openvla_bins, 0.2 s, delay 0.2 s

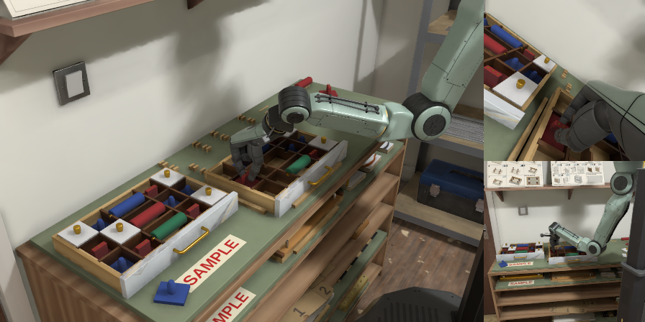R 13 33 1304, 0 85 52, -77 -34 55, 1, tips 19 41 149, 22 67 150, 8 54 75, -14 52 68. Base. Camera 777, -1 -86 -51

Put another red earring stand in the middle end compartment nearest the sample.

128 131 130 128 128 128 0 128 128 128 128 128 128 128 128 128 128 128 128 128 128 128
